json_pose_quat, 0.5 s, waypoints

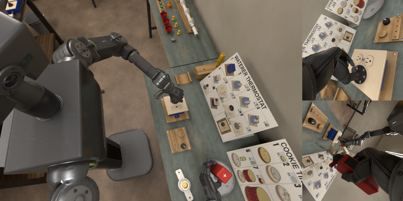R 494 -229 291, 79 56 -26, -58 82 0, 35, tips 20 11 104, 17 61 106, 2 58 106, -10 56 102, -24 83 88. L 458 151 117, 6 10 -99, -81 59 1, 0, tips 15 -28 90, 16 -45 92, 6 -37 57, -8 -35 51, -17 -32 47. Base. Camera 286 -184 953, 3 40 -92, 98 -20 -6
{"right": {"position": [0.494, -0.229, 0.291], "rotation": [0.581, -0.239, 0.756, 0.185], "gripper": 0.035, "thumb": [0.020, 0.011, 0.104], "index": [0.017, 0.061, 0.106], "middle": [0.002, 0.058, 0.106], "ring": [-0.010, 0.056, 0.102], "little": [-0.024, 0.083, 0.088]}, "left": {"position": [0.458, 0.151, 0.117], "rotation": [0.051, -0.452, 0.890, 0.031], "gripper": 0.000, "thumb": [0.015, -0.028, 0.090], "index": [0.016, -0.045, 0.092], "middle": [0.006, -0.037, 0.057], "ring": [-0.008, -0.035, 0.051], "little": [-0.017, -0.032, 0.047]}, "base": [0.000, 0.000, 0.000]}

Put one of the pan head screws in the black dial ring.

{"right": {"position": [0.494, -0.229, 0.292], "rotation": [0.580, -0.239, 0.756, 0.185], "gripper": 0.021, "thumb": [0.015, 0.038, 0.098], "index": [0.017, 0.049, 0.104], "middle": [0.003, 0.048, 0.103], "ring": [-0.011, 0.052, 0.101]}, "left": {"position": [0.458, 0.151, 0.112], "rotation": [0.055, -0.452, 0.890, 0.030], "thumb": [0.015, -0.031, 0.089], "index": [0.016, -0.042, 0.091], "middle": [0.005, -0.037, 0.057], "little": [-0.017, -0.032, 0.048]}}
